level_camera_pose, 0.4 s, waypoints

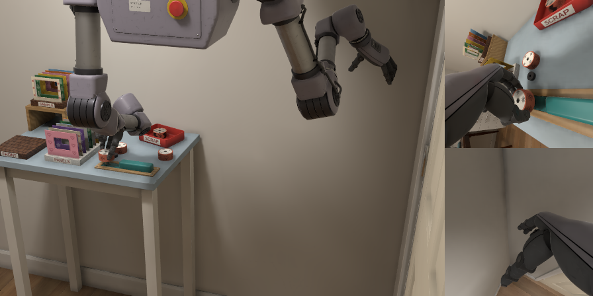R 464 475 1684, -1 87 48, 98 10 -17, 96, tips 15 -12 123, 26 105 124, 5 106 125, -16 106 122, -40 102 103. L -379 766 1706, -33 94 -13, 38 1 -92, 44, tips 15 -17 124, 23 -76 126, 5 -77 125, -12 -43 55, -28 -40 51. Base. Camera 816, 0 40 92, 100 -1 0
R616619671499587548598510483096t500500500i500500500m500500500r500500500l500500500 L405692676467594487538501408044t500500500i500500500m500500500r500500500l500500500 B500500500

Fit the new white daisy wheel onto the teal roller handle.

L405694676467594487538501408030t502477495i499511499m500511497
